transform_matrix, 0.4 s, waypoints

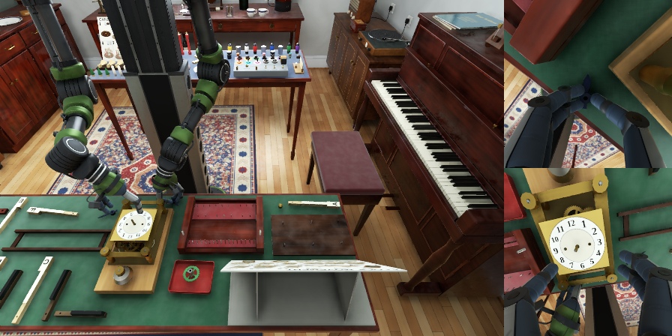R 470 -12 966, 0 0 -100, -12 -99 0, 88, tips 0 -53 145, 12 53 147, -12 51 147. L 319 82 816, -2 4 -100, 63 -78 -4, 8, tips 0 12 144, 12 -13 146, -12 -13 146. Base. Camera 980 401 1655, -71 0 -71, 1 100 -1
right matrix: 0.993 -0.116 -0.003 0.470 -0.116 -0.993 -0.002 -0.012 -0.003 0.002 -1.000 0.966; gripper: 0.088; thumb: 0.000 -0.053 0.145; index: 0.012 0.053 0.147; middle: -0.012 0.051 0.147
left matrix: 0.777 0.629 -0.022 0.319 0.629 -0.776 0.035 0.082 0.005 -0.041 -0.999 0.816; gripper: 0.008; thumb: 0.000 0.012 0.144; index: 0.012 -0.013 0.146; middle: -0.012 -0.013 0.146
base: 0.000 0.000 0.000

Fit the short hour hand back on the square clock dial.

right matrix: 0.958 -0.286 -0.009 0.445 -0.286 -0.958 -0.013 -0.042 -0.005 0.015 -1.000 0.966; gripper: 0.052; thumb: 0.000 -0.033 0.145; index: 0.012 0.034 0.147; middle: -0.012 0.032 0.147
left matrix: 0.777 0.629 -0.026 0.317 0.630 -0.776 0.038 0.084 0.004 -0.046 -0.999 0.828; gripper: 0.000; thumb: 0.000 0.006 0.142; index: 0.012 -0.008 0.145; middle: -0.012 -0.008 0.145
